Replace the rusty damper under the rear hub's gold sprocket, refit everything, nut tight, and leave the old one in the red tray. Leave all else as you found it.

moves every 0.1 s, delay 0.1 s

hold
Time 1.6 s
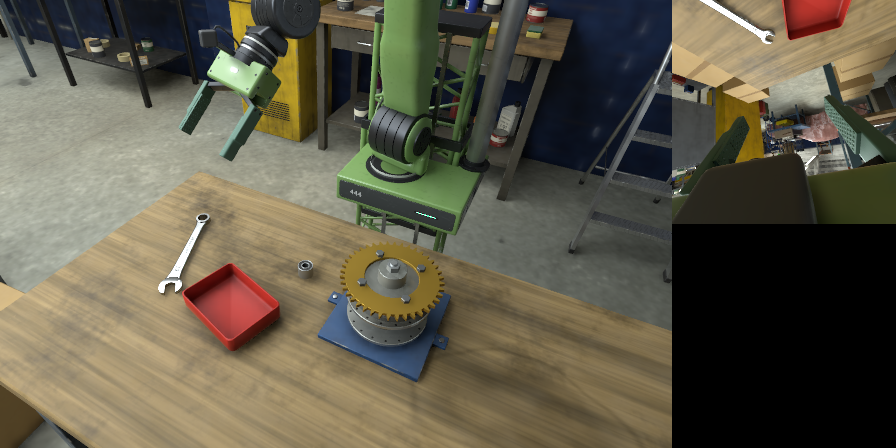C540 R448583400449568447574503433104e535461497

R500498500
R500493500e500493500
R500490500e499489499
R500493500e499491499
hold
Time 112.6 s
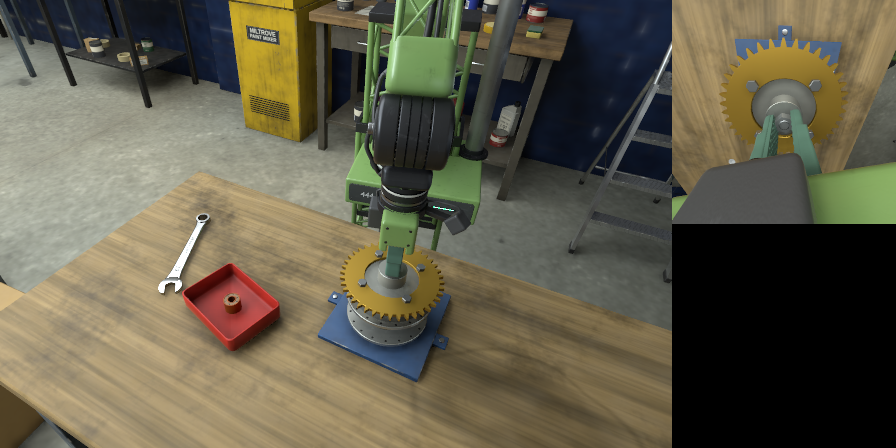C540 R525622366500600500526500597018e537470440

R500499500500540500500
R500499500501539501500
R500499500500527500500
R500499500500511500500
hold
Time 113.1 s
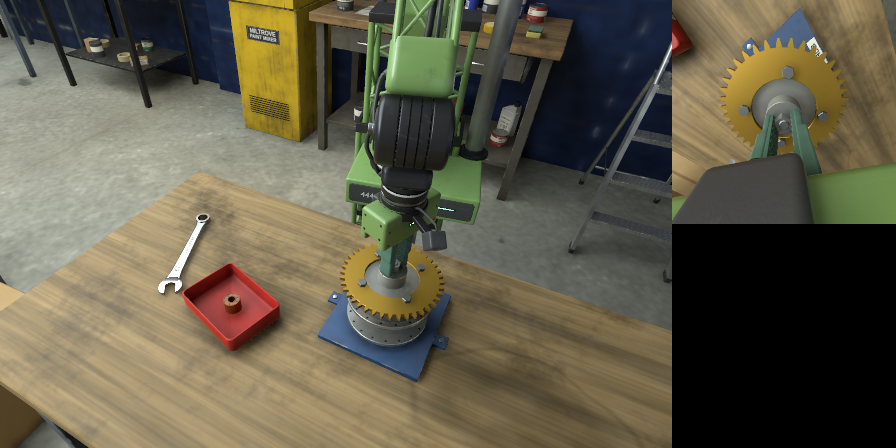C540 R525622366500600500578500563018e537470440

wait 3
R500498500
hold
hold
R500498500500500500510
R500498500500500500508
hold
hold
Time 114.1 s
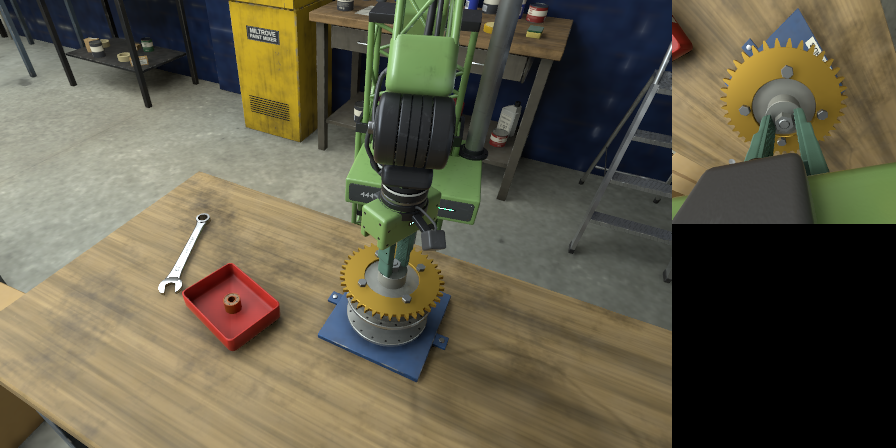C540 R525621366500600500578500562026e537470440

R500500500500495500500
R500500500500480500500
R500500500500466500500
R500500500500461500500
R500500500500460500500
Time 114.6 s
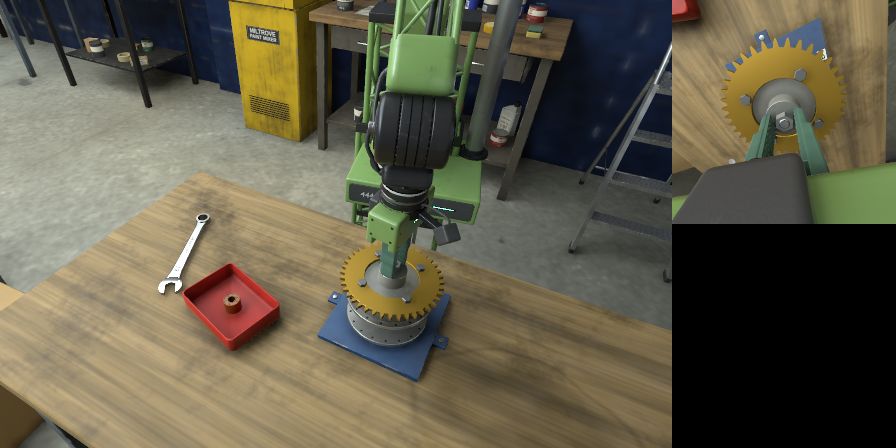C540 R525621366500600500544500590026e537470440

R500500500500460500500
R500500500500460500500
R500500500500460500500
R500500500501460500500
R500500500501460499500
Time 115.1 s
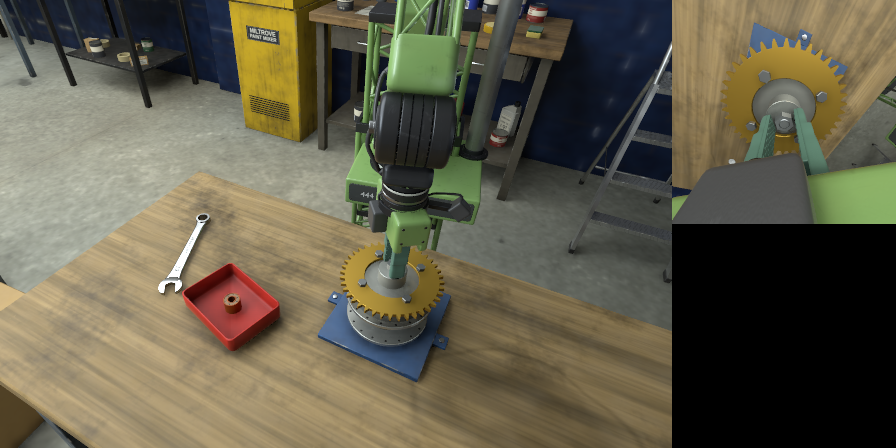C540 R525621366500600500476500597026e537470440

R500500500500460499500
R500500500500460500500
R500500500500460500500
R500500500500460500500
R500500501500460500500
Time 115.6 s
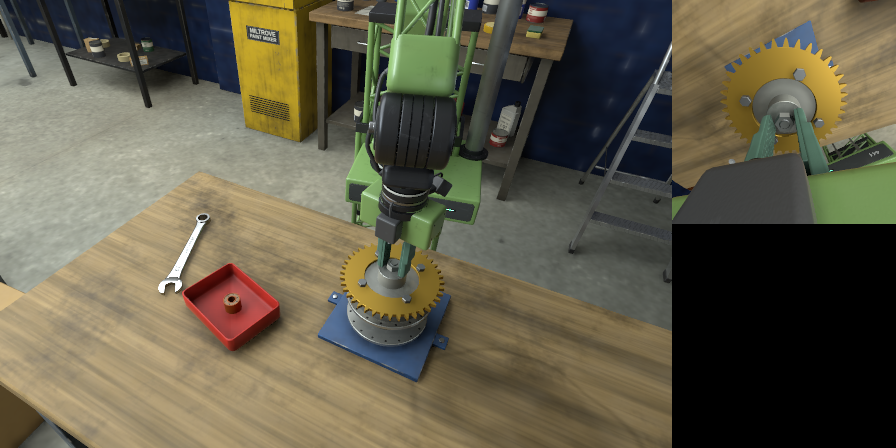C540 R525621366500600501415500553026e537470440

R500500500500460499500
R500500500500460499500
R500500500500460500500
R500500500500460500500
R500500500500460500500
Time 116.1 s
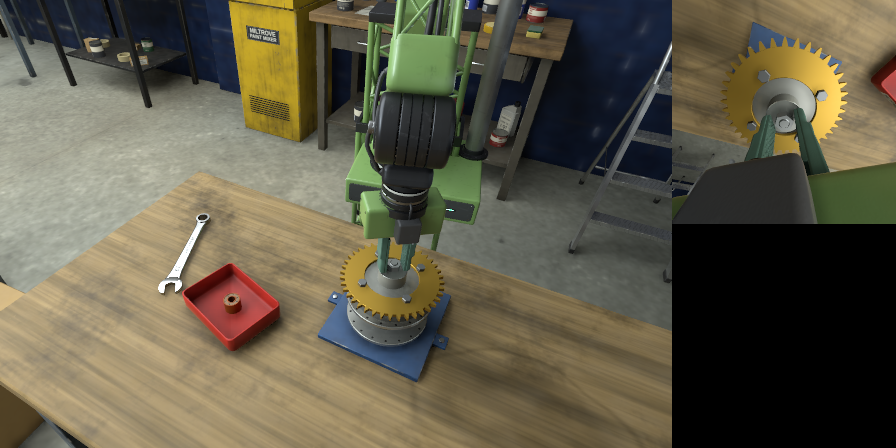C540 R525621366500600501402500478026e537470440

R500500500500460500500
R500500500500460500500
R500500500500460500500
R500500500500460500500
R500500500500460500500
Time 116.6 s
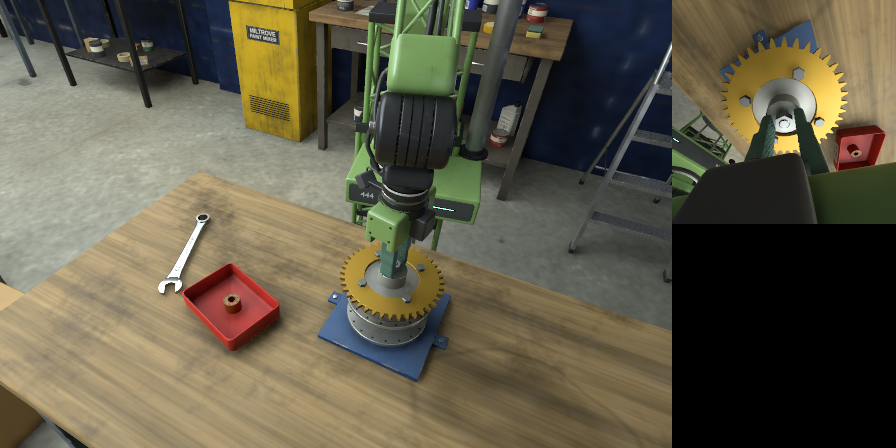C540 R525621366500600500446500416026e537470440

R500500500500460499500
R500499500500460499500
R499500500500460500500
R500501500500460500500
R500500500500460500500
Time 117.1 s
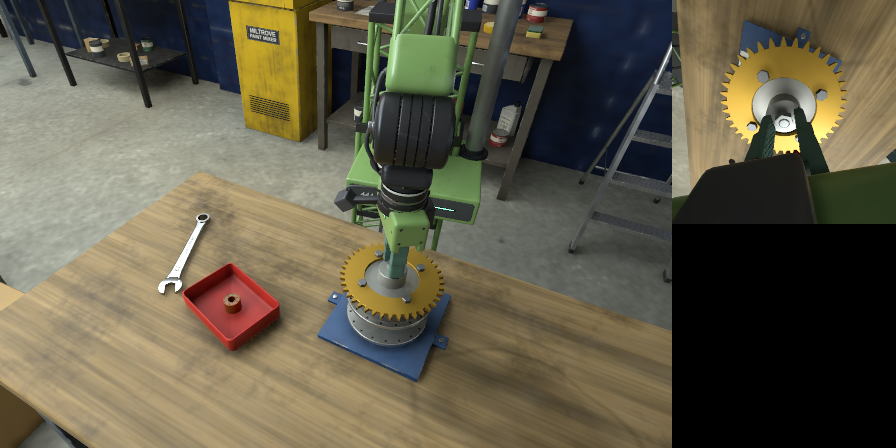C540 R525621366500600500520500402026e537470440

R500500500500460500500
R500500500500460500500
R500500500500460500500
R500500500500460500500
R500500500500468500500
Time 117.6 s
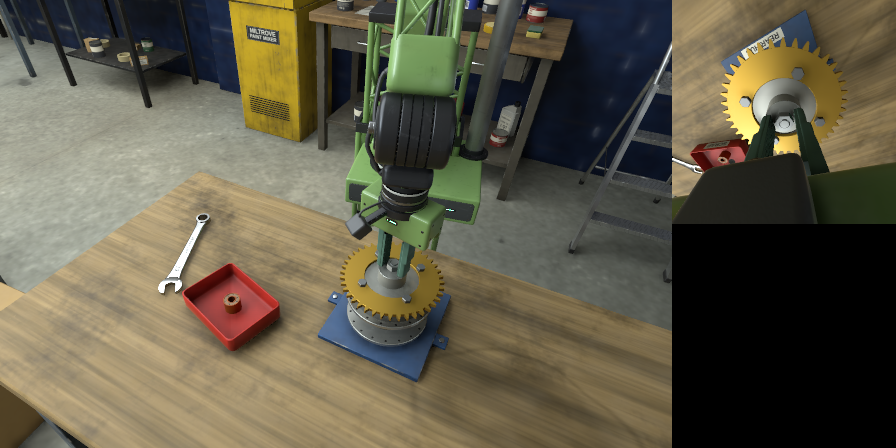C540 R525621366500600500583501444026e537470440

R500500500500484500500
hold
hold
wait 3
R500501500
hold
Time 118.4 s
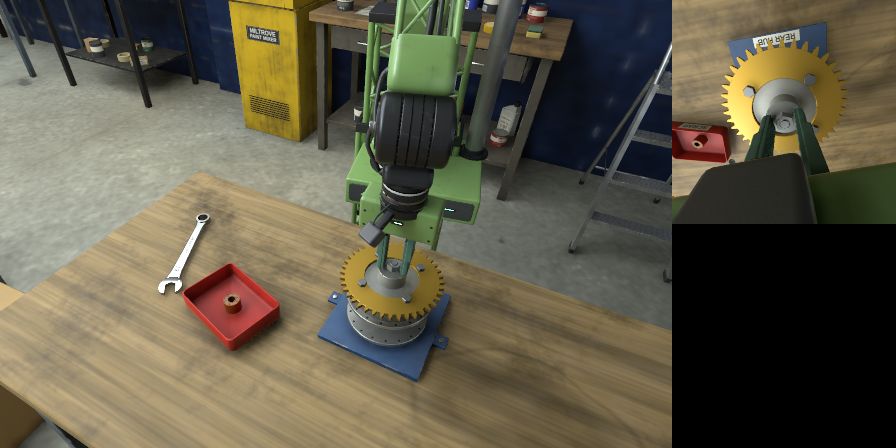C540 R525621366500600500593501464026e537470440

hold
hold
R500500500500500500474
hold
hold
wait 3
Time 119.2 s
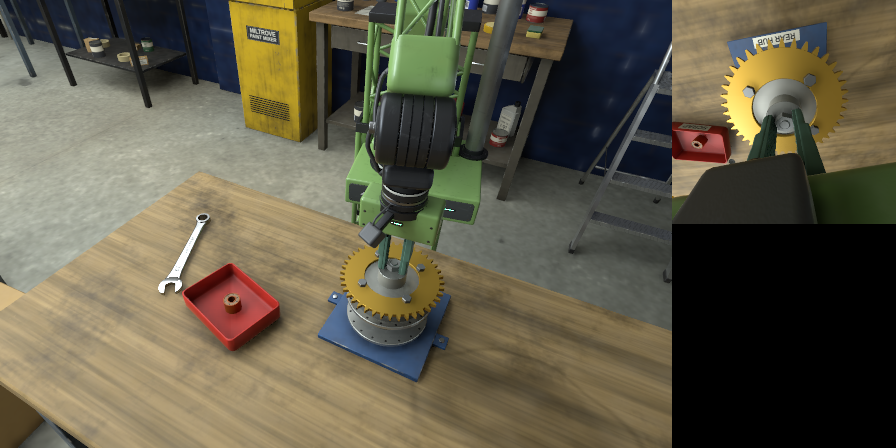C540 R525621366500600500593500463019e537470440

hold
hold
R500500500500508500500
R500500500500524500500
R499500500500536500500
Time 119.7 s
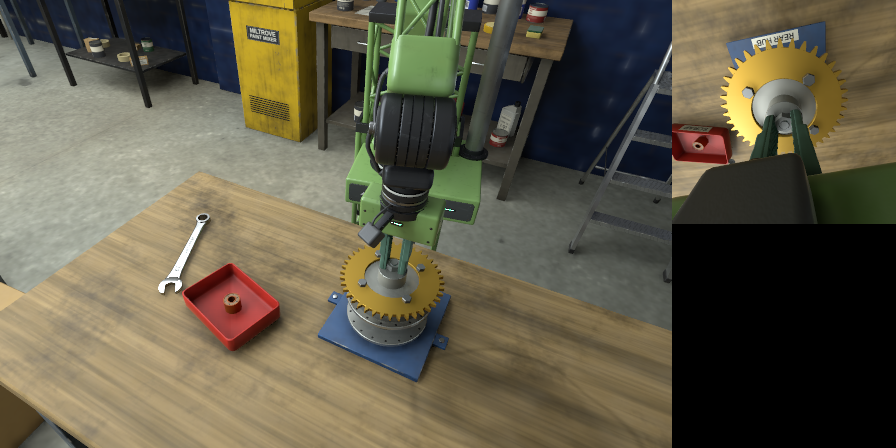C540 R525621366500600500591500459018e537470440

R499500500500540500500
R499500500500540500500
R500500500500540500500
R499500500500540501500
R499499500500540501500
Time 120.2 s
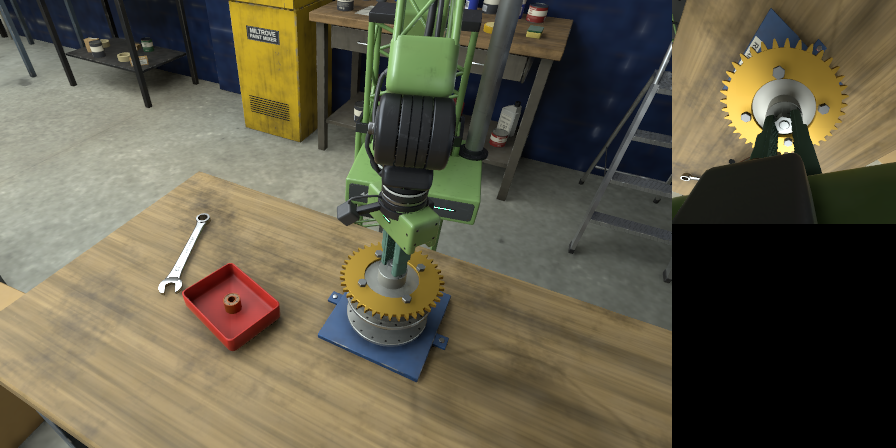C540 R525621366500600500533500405018e537470440

R499499500500540500500
R499499500500540500500
R499499500500540501500
R499499500500540501500
R499499500500540501500
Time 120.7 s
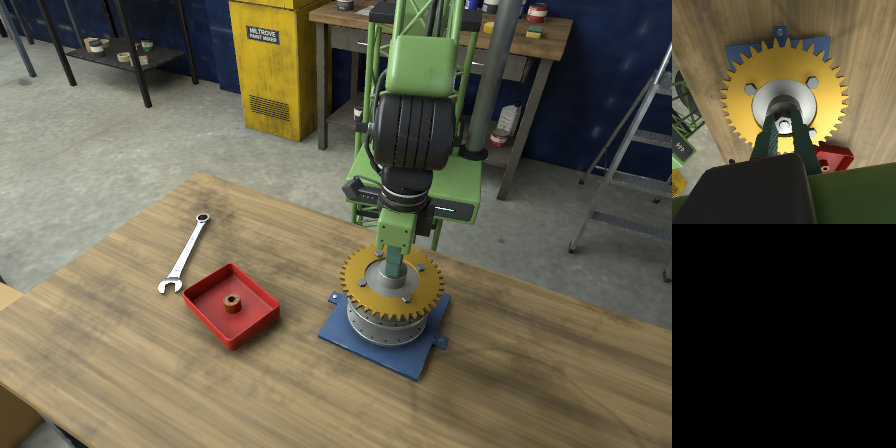C540 R525621366500600500464500407018e537470440

R499499500501540500500
R499499500501540500500
R499499500500540501500
R499499500500540501500
R499499500501540500500
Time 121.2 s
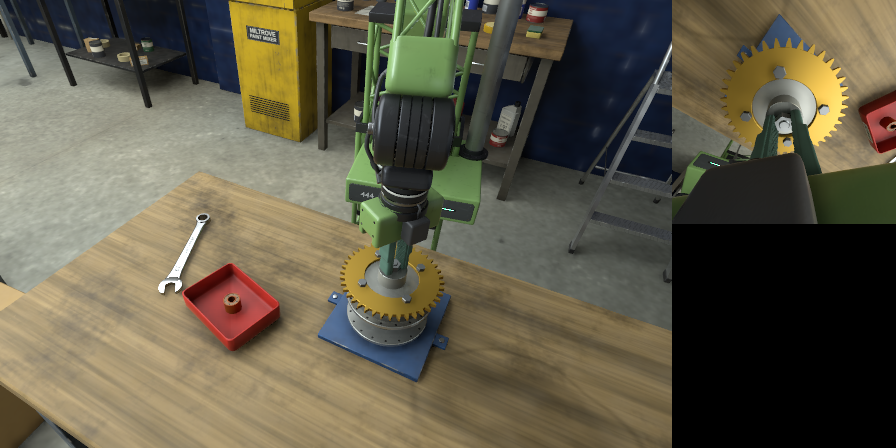C540 R525622366500600500409500458018e537470440

R499499500501540500500
R499499500500540501500
R499499500500540501500
R500499500500540501500
R499499500500540501500
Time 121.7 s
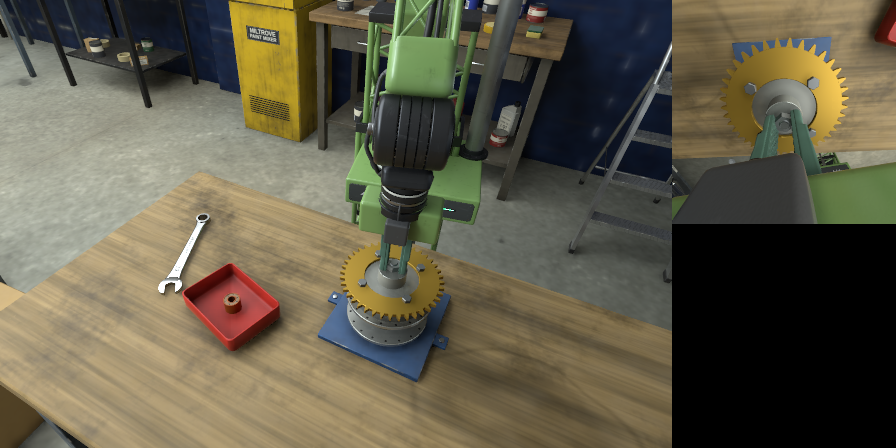C540 R525622366500600500406500534018e537470440

R499499500500540501500
R499499500500540501500
R500499500500540501500
R500499500500540501500
R500499500501540501500
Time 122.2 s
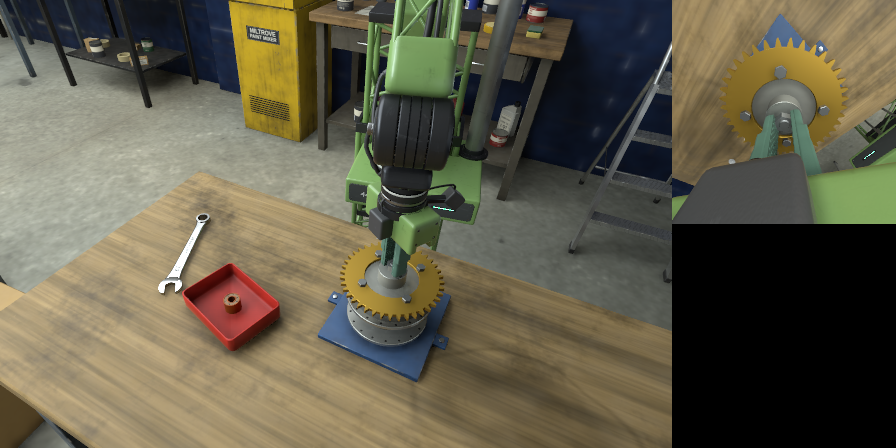C540 R525622366500600500456500590018e537470440

R499499500500540500500
R500499500500540500500
R500499500501540500500
R500498500500540501500
R500498500500540501500
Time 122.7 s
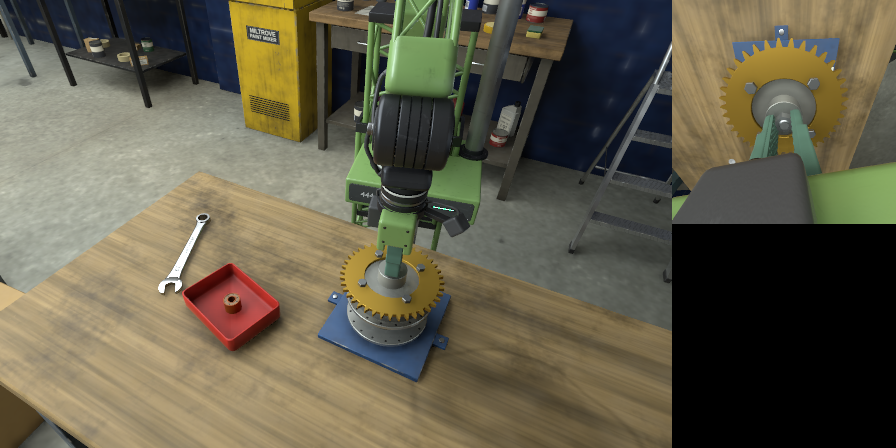C540 R525622366500600500532500595018e537470440

R500498500500540500500
R500498500500529500500
R500498500500513500500
hold
hold
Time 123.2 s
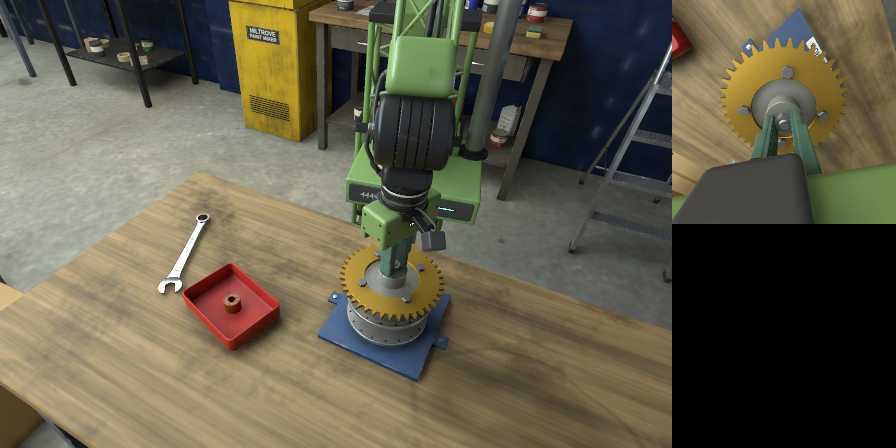C540 R525622366500600500578500562018e537470440

hold
hold
R500497500
hold
R500496500
hold
hold
R500496500500500500510
R500496500500500500508
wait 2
R500501500501496500500
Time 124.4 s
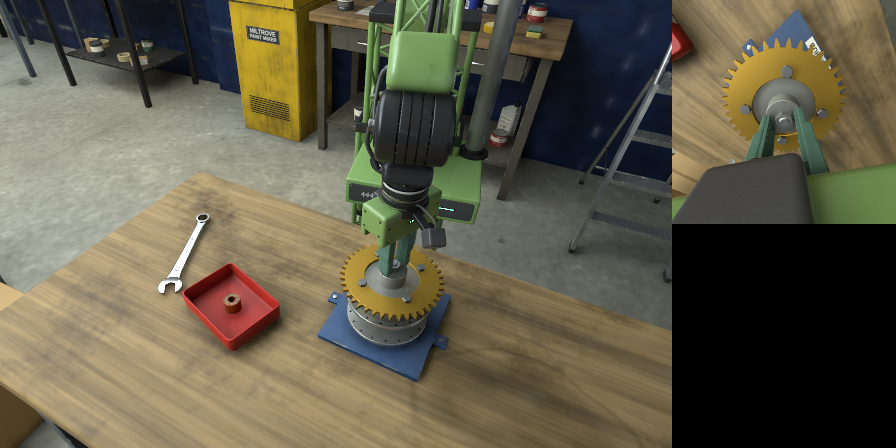C540 R525621366500600500578500562026e537470441

R500500500501481500500
R500501500500466500500
R500500500500461500500
R500500500500460500500
R500500500500460499500
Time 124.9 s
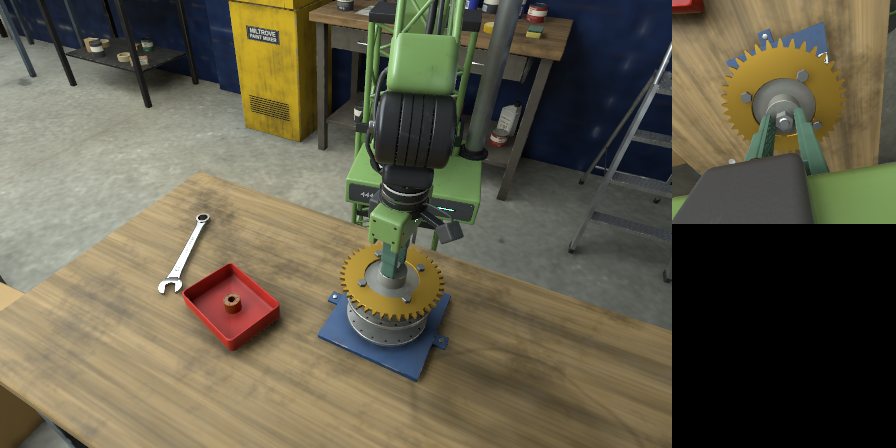C540 R525621366500600501545500589026e537470440

R500500501500460499500
R500500500500460500500
R500500500500460500500
R500500500500460500500
R500500500500460500500
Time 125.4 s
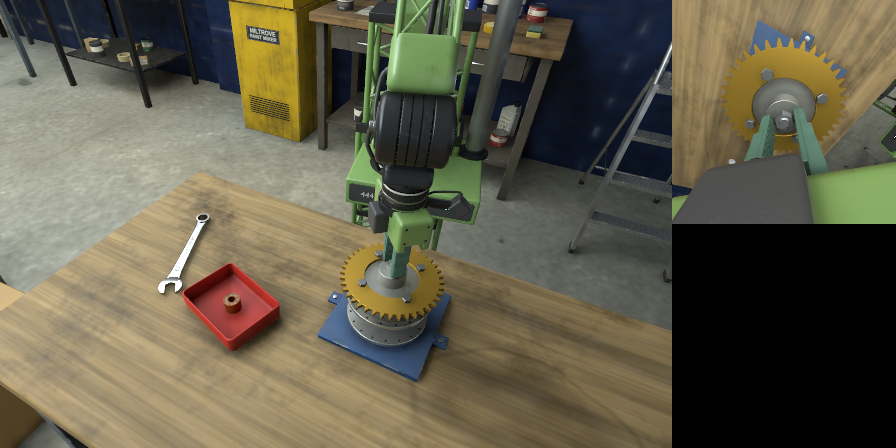C540 R525621366500600501470499595026e537470440

R500500500500460500500
R500500500500460499500
R500500500500460499500
R500500500500460500500
R500500500500460500500
